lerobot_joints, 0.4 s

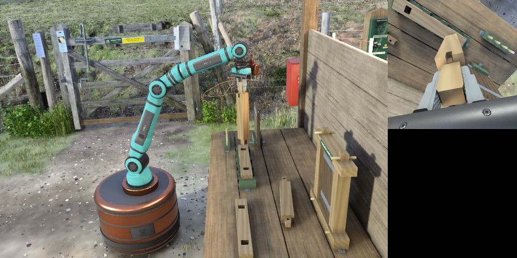R joints -15 19 52 0 107 -55, 790 190 473, 1 0 -100, -94 34 -1, 30. Base. Camera 1536 -1554 1011, -49 78 -38, 86 50 -8
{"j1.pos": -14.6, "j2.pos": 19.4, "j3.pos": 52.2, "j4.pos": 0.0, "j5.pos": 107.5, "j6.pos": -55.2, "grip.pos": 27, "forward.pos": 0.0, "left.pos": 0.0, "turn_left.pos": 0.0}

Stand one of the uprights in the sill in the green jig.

{"j1.pos": -14.6, "j2.pos": 19.0, "j3.pos": 54.3, "j4.pos": 0.0, "j5.pos": 106.5, "j6.pos": -97.2, "grip.pos": 0, "forward.pos": 0.0, "left.pos": 0.0, "turn_left.pos": 0.0}
